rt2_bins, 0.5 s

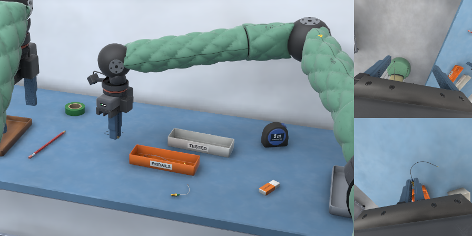R 726 -592 64, 0 0 -100, -24 -97 0, 8. L 767 -153 326, 0 0 -100, 0 -100 0, 110. Camera 263 739 819, 19 -87 -45, -97 -24 4

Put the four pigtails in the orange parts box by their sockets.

0 100 129 146 127 128 198 243 128 128 128 128 128 128 0
